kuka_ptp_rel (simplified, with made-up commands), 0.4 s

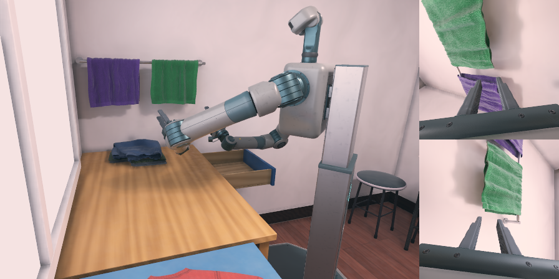R joints 26 21 -59 100 -91 -77 -4, 661 -161 1023, 77 -27 57, -50 29 81, 39. L joints 63 26 -99 79 -75 -66 56, 816 78 1017, 81 -31 49, 43 -25 -87, 38. Torso joints 715. Base. Camera -229 1247 1335, 50 -82 -28, -85 -53 3

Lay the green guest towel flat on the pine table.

R: PTP_REL {A1 -0.06, A2 -1.43, A3 0.43, A4 -0.64, A5 1.02, A6 -0.36, A7 1.17}
L: PTP_REL {A1 -0.02, A2 -1.67, A3 -0.69, A4 -2.57, A5 -2.55, A6 -0.39, A7 0.70}
